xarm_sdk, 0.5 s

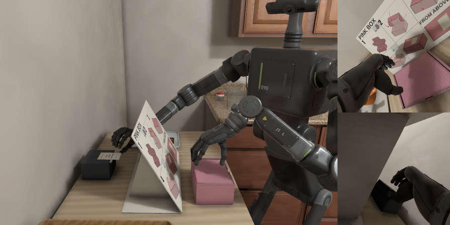R 610 -307 81, 78 42 -47, 35 33 88, 26, tips 15 26 124, 21 67 125, 4 68 125, -12 68 122, -27 70 110. L 428 52 141, 10 2 -99, -85 52 -8, 73, tips 15 -3 124, 21 -91 126, 4 -90 126, -12 -91 122, -28 -92 108. Base. Camera 926 634 540, -48 -82 -29, -86 50 0
right.set_servo_cartesian([610.0, -306.8, 81.4, 118.0, 6.0, 121.9])
right.set_gripper_position(231)
right.move_thumb(15.0, 26.4, 124.4)
right.move_index(20.9, 67.4, 125.2)
right.move_middle(4.1, 67.7, 125.1)
right.move_ring(-12.5, 67.7, 122.0)
right.move_little(-27.4, 70.4, 109.5)
left.set_servo_cartesian([427.7, 51.6, 140.9, -175.6, 3.9, -120.9])
left.set_gripper_position(642)
left.move_thumb(14.9, -3.0, 124.4)
left.move_index(21.1, -90.8, 125.9)
left.move_middle(4.0, -90.2, 125.5)
left.move_ring(-12.5, -90.6, 121.6)
left.move_little(-28.0, -92.4, 108.1)
base.move(0.0, 0.0, 0.0)

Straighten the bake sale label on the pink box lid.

right.set_servo_cartesian([627.6, -279.3, 80.0, 118.0, 6.0, 121.9])
right.move_thumb(14.9, 26.2, 124.4)
right.move_index(20.8, 66.8, 125.3)
right.move_little(-27.4, 70.3, 109.5)
left.set_servo_cartesian([427.9, 51.8, 140.9, -175.5, 3.8, -120.9])
left.set_gripper_position(638)
left.move_thumb(15.0, -3.6, 124.4)
left.move_index(21.1, -90.6, 125.9)
left.move_middle(4.0, -90.1, 125.0)
left.move_little(-28.0, -92.6, 108.0)
